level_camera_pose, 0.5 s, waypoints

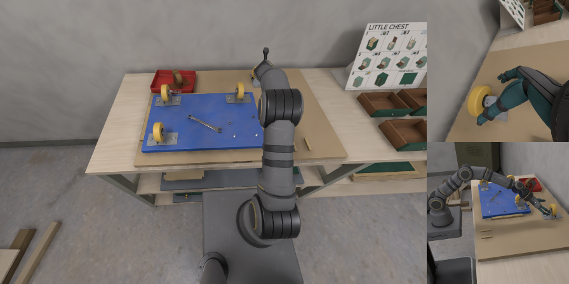R 259 484 725, -21 49 85, 94 34 3, 81, tips 13 -11 103, 18 88 105, 4 90 106. Base. Camera 591, 0 84 54, 100 0 0
R565621431479549585594534503081t500500500i500500500m500500500 B500500500

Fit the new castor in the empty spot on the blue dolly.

R561629442479548585594534504081
